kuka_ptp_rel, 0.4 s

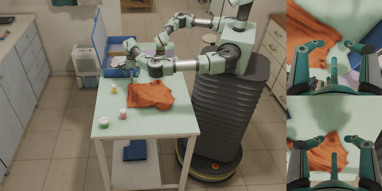R joints 89 3 -96 90 120 -101 -56, 455 72 924, 0 0 -100, -100 9 0, 60, tips 0 -38 147, 33 19 146, -33 19 147. L joints 83 27 -83 69 118 -111 -106, 611 193 924, 0 0 -100, 100 -7 0, 59, tips 0 38 146, 33 -19 146, -32 -19 147. Torso joints 377. Base. Camera 55 1318 1855, 29 -69 -66, -92 -38 -1

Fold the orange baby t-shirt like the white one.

R: PTP_REL {A1 -2.14, A2 -1.17, A3 -0.54, A4 -1.62, A5 -2.34, A6 0.87, A7 -0.57}
R: GRIP(59.9)
L: PTP_REL {A1 -1.04, A2 -1.85, A3 -0.97, A4 -4.48, A5 -1.64, A6 2.93, A7 8.13}
